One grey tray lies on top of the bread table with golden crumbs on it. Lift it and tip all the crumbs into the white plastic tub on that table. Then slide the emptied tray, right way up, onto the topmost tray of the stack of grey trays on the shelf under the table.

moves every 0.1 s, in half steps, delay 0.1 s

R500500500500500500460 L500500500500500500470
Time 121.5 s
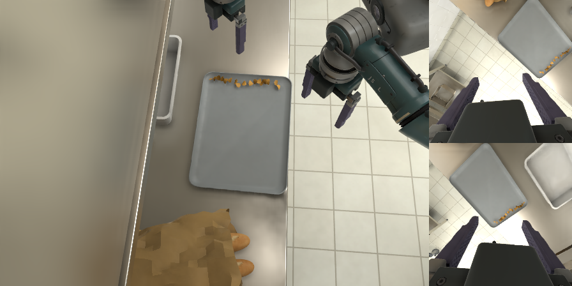C567 R501694397500600500435500576080e523637448 L549687347500600500435500576080e584633304

R496500499500496500460 L492510500506498508500
R491500495501488502460 L479528500518498518500
R490498493503482505500 L470540502526496526500
R488498492503480505460 L466542501527496530500
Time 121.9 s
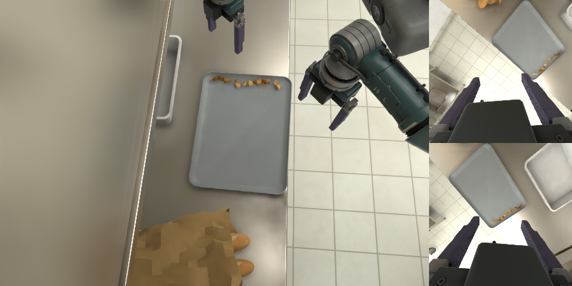C567 R500694396499600501431499573072e523637447 L546691347492599508435489575072e587635302

R488498492501480504460 L466542501527496530500
R488500492501480504460 L466540501527496530500
R488500492503480505460 L468538501529494531500
R486498492503480503468 L470538502529494531500
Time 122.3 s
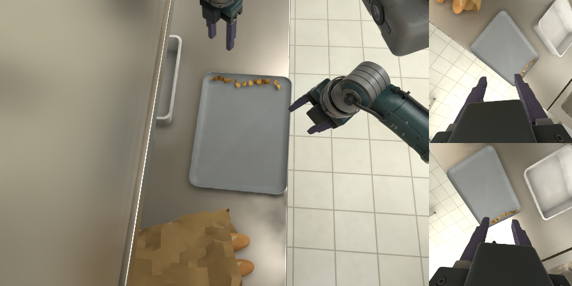C567 R498694395495600502422495562038e522637445 L539699347471592526438462568050e598643297

R488498492501480502500 L478532504529496529500
R487498494501480504500 L489526509527496530500
R488498492503480505500 L503518513527494530500
R486498492503480505500 L514510518529494531500
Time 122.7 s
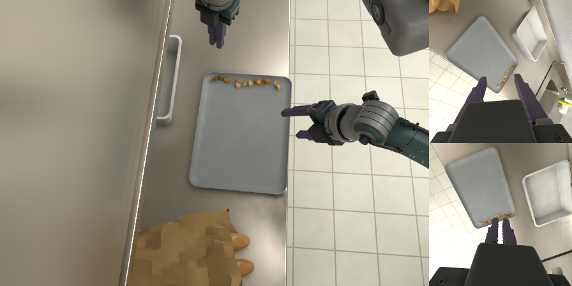C567 R495693393493600502414492550007e520638444 L536706348452578541446437556050e610649296

R488500492501480504500 L519506520529496529500
R488500492501480504500 L525504524527496528500
R488498492503480505500 L526502524527496530500
R488498492503480505500 L526502524529496531500
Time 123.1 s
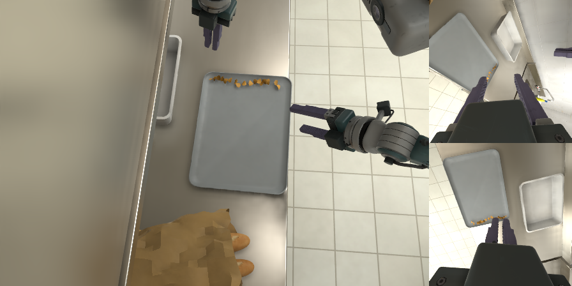C567 R492693392489599502408489537007e519638442 L540707353437557553460418540050e623654296

R488498492503480505500 L524502519529494531500e475476478
R486498492501480502500 L522502510525492528500e471488492
R488498492501480502500 L528500520527496528500
R488498492501480504500 L528500520529496531500
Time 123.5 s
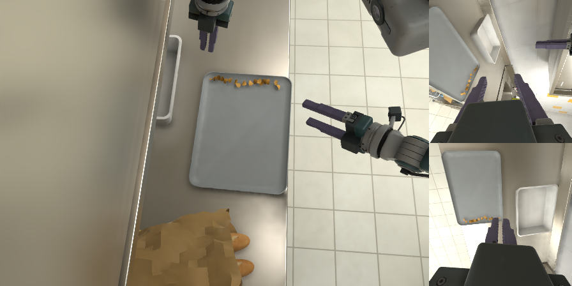C567 R490693390487599502404486523007e518638440 L546708356425532558477405522050e622651294

R488500492503482505500 L529500521529496531500
R486498492503482505500 L529498521529496529500
R490498493501486502500 L523498515521498522500
R497500497499492502500 L512498510511498511500
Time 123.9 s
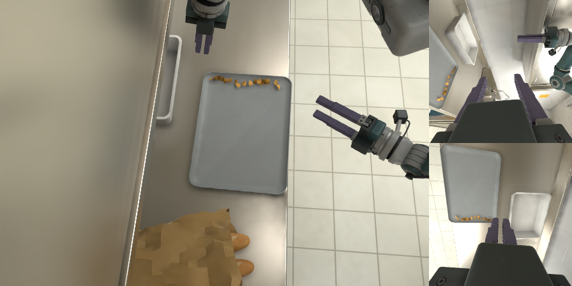C567 R487692388483599502402483510007e518638439 L552708361420504560497400502050e620658302

hold
hold
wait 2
E498503
E484521
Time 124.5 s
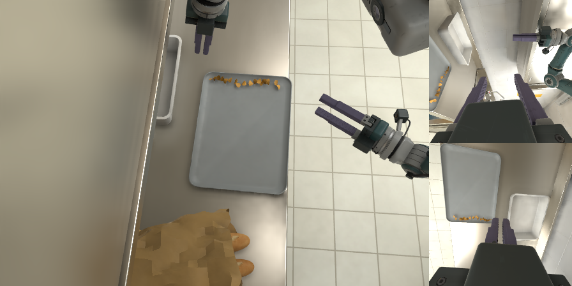C567 R487692388483598501402483508007e518638439 L552708361419500559500400500050e620660305

E460551
E432586
E410614
E400627
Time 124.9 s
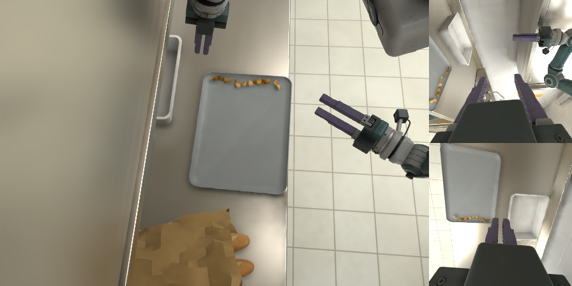C567 R487692388483598501402483508007e518638439 L552708361419500559500400500050e620660305

E404622
E422600
E449565
hold
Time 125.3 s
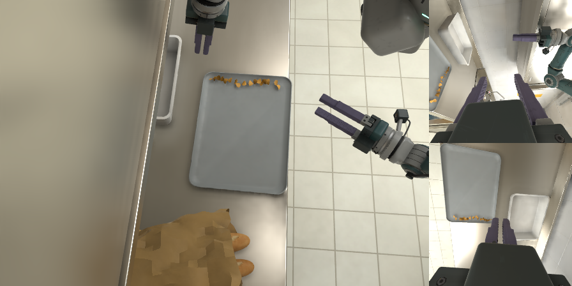C567 R487692388483598501402483508007e518638439 L552708361419500559500400500050e620660305

hold
hold
hold
hold
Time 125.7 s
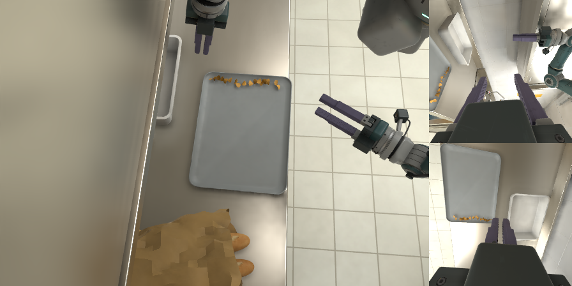C567 R487692388483598501402483508007e518638439 L552708361419500559500400500050e620660305

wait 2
R498504501 L500504500
R498510501e499510498 L500510500e497508499
R500518500e499520498 L500518500e499518496
R502524499e499528498 L500524500e501526496
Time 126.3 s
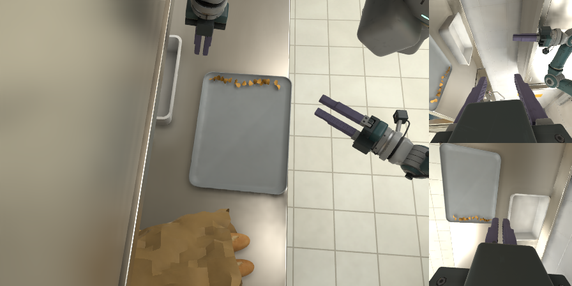C567 R487694388483598501402483508007e518639439 L552709361419500559500400500050e620661305

R500532500e500534500 L499532498e502532499
R500540500e500540500 L500540500e500540500
R500548500e500546500 L500548500e499546503
R500552500e502548499 L500552500e498550505
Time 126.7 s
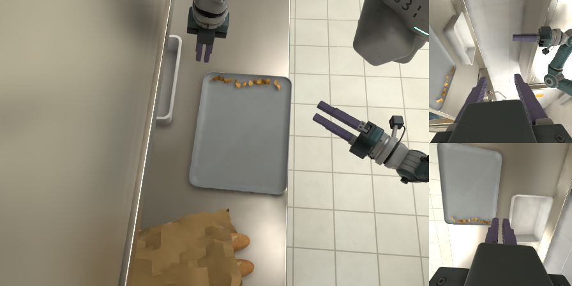C567 R487701388483598501402483508007e518645439 L552716361419500559500400500050e620667305

R500556500e502548499 L500556500e497550510
R500550500e500546500 L501550502e498548505
R500546500e500544500 L500548500e499546503
R500544500e500544500 L499546498e500544500
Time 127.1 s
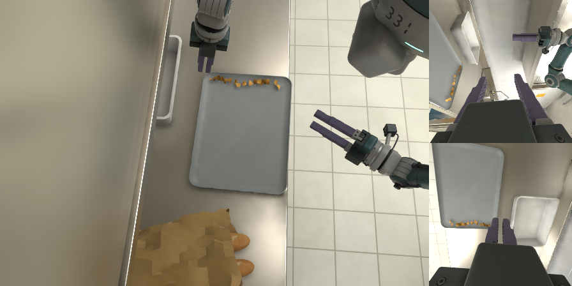C567 R487712388483598501402483508007e518655439 L552727361420500559500400500050e619678306

R501546502e500546500 L500544500e500544500
R500542500e500544500 L500540500e501542497
R500542500e499544498 L500544500e502544499
R500540500e499542498 L500542500e501544497
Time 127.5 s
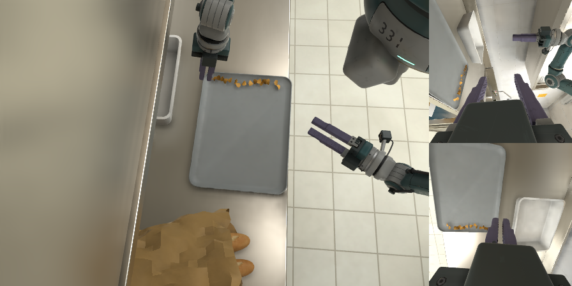C567 R487721388483598501402483508007e518665439 L552736361419500559500400500050e619687306

R500544500e499544498 L500546500e500546500
R500544500e499544498 L500544500e499544498
R500546500e499546498 L500546500e500544500
R500544500e500544500 L500544500e502544499
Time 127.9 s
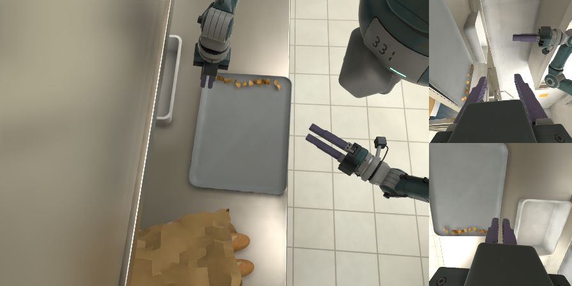C567 R487730388483598501402483508007e518674439 L552745361419500559500400500050e619696306

R500546500e500544500 L500546500e501544502
R500544500e500544500 L500544500e500544500
R500542500e499544498 L500542500e499542498
R500540500e499542498 L500540500e501542497
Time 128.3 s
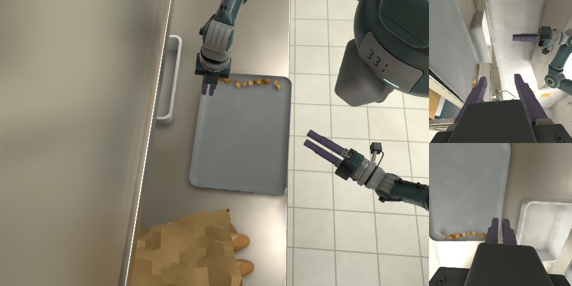C567 R487740388483598501402483508007e518683439 L552755361419500559500400500050e619705307

R500544500e500542500 L500544500e500542500
R500544500e500544500 L500544500e500544500
R500546500e500544500 L500546500e500544500
R500544500e500544500 L500544500e500544500
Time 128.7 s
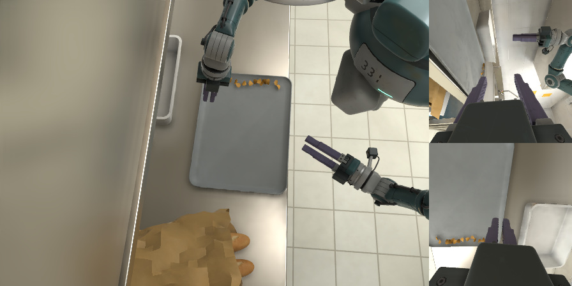C567 R487748388483598501402483508007e518692439 L552764361419500559500400500050e619714306

R500544500e500544500 L500544500e500544500
R500544500e500544500 L500544500e500544500
R500542500e499544498 L500544500e500544500
R500540500e500542500 L500542500e501542497
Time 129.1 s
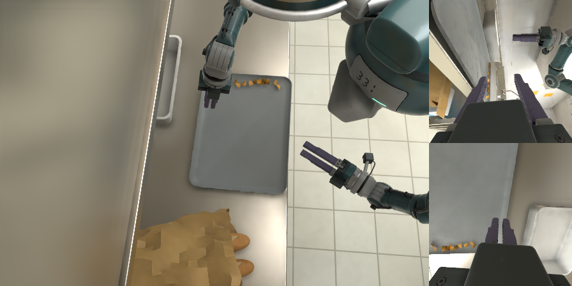C567 R487758388483598501402483508007e518701439 L552773361419500559500400500050e619723306

R500544500e500544500 L500544500e500544500
R500546500e500544500 L500544500e500544500
R500544500e500544500 L500544500e500544500
R500542500e500544500 L500544500e501544497
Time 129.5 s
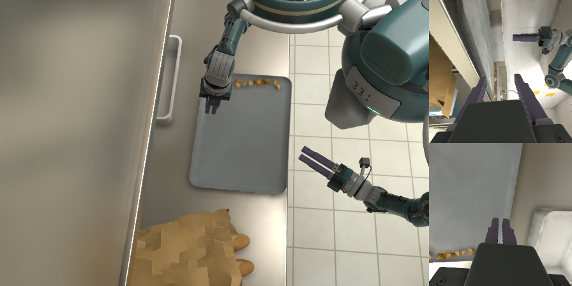C567 R487766388483598501402483508007e518710439 L552782361419500559500400500050e619732306

R500542500e500544500 L500542500e501544497
R500538500e499542498 L500538500e502540495
R500534500e497540499 L500532500e503538490
R500524500e497530499 L500526500e503530490
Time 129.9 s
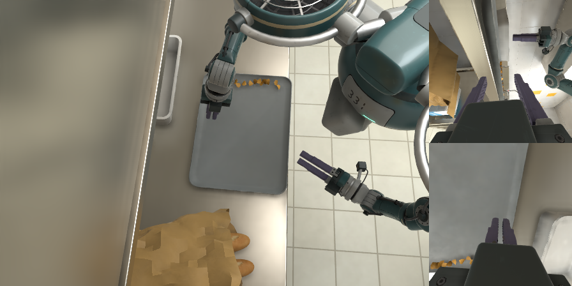C567 R487775388483598501402483508007e518719439 L552790361419500559500400500050e620741306

R500516500e498520501 L500516500e501518496
R500508500 L500508500e500508500
hold
hold
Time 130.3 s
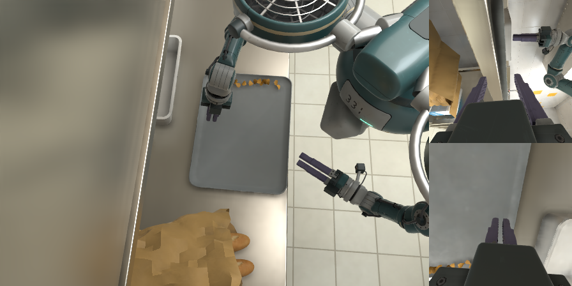C567 R487777388482598501402482508007e518723439 L552793361419500559500400500050e620745305

L500502500
hold
R500502500
R487506500 L498500501
R448516502 L495498504
R414526503 L490498508
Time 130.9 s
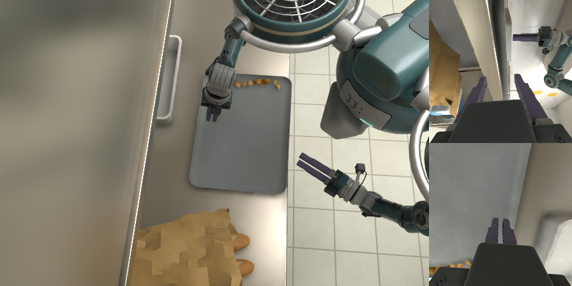C567 R486778388483598501402483508007e518723439 L552793361419500559500400500050e620745305

R412534504 L488498508
R433540503 L490498508
R464544500501500502500 L490498508
R489544500 L490498508
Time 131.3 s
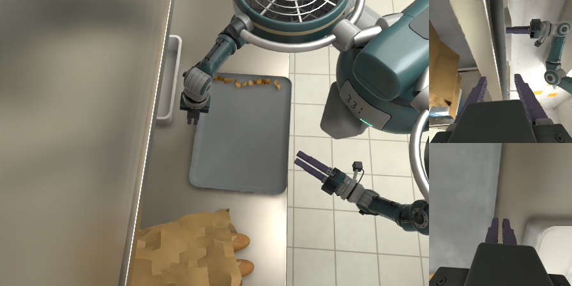C567 R470785389484599501402484508007e515725431 L550792363419500559500400500050e619745306

R515538499 L488500508
R533526499 L490500508
R549512495
R560506496 L501500502
